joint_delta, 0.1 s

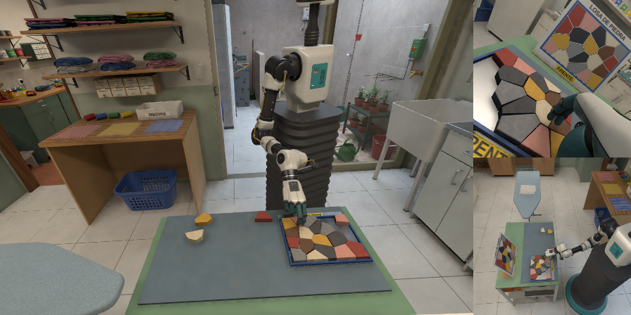R joints -9 12 106 -8 -54 28, 430 -332 58, 17 -5 -98, 93 -33 17, 56, tips 15 11 124, 23 82 126, 6 82 125, -10 41 63, -22 40 58. Torso joints 454. Base. Camera 923 -736 674, -82 29 -49, 36 93 -6

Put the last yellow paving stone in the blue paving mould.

R518520526509404536509t500496500i500505500m500504500r500500502l500500500 B500500500
